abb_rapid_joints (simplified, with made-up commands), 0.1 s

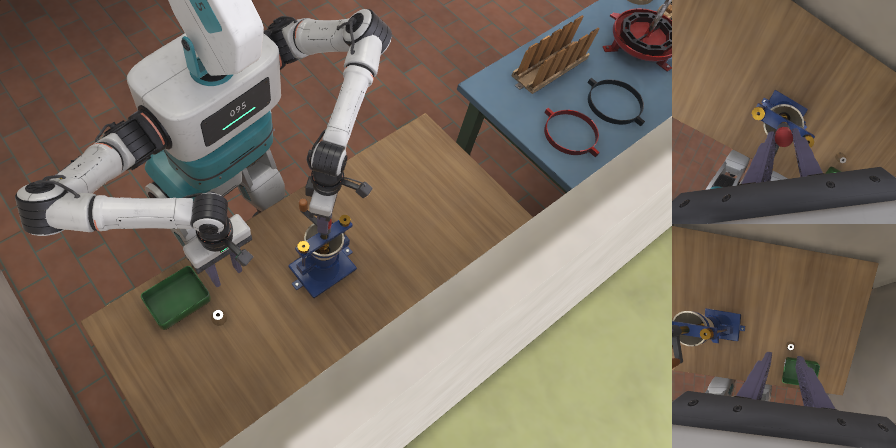R joints 142 51 -125 108 -59 89 54, 405 -264 308, 0 0 -100, -12 -99 0, 44. L joints 129 6 -119 86 -48 74 95, 441 3 261, -1 0 -100, 52 -85 0, 30. Torso joints 338. Base. Camera 942 -532 1546, -32 37 -87, 70 71 4
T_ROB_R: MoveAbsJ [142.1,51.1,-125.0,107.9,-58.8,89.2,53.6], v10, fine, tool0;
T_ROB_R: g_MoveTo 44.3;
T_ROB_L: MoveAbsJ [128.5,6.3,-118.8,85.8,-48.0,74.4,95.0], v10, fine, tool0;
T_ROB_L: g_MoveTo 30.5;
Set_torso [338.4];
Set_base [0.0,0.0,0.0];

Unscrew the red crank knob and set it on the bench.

T_ROB_L: MoveAbsJ [131.5,4.7,-122.7,85.6,-43.5,72.1,117.2], v200, fine, tool0;
T_ROB_L: g_MoveTo 0.0;
Set_base [-0.1,0.0,0.0];
